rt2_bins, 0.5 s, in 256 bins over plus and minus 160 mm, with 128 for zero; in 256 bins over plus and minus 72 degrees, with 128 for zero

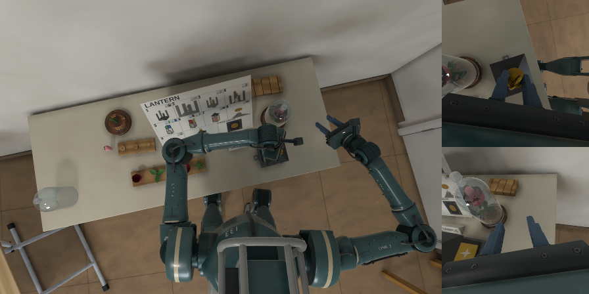R 513 -299 943, 63 43 -64, 57 -82 0, 42. L 392 -122 958, -11 -39 -91, -96 27 1, 25. Base. Camera 288 101 1922, 11 0 -99, 4 -100 0

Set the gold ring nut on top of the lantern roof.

0 128 128 128 128 128 128 157 127 128 122 128 128 128 210 128 128 128
